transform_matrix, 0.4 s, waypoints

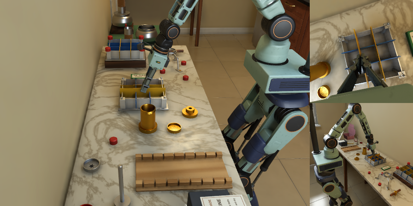R 571 12 70, 36 0 -93, 0 -100 0, 2. Base. Camera 611 1157 704, -6 -85 -53, -100 7 1
matrix: 0.934 -0.002 0.358 0.571 -0.003 -1.000 0.002 0.012 0.358 -0.003 -0.934 0.070; gripper: 0.002
base: 0.000 0.000 0.000

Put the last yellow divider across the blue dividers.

matrix: 0.933 -0.002 0.360 0.571 -0.002 -1.000 0.001 0.012 0.360 -0.002 -0.933 0.053; gripper: 0.000
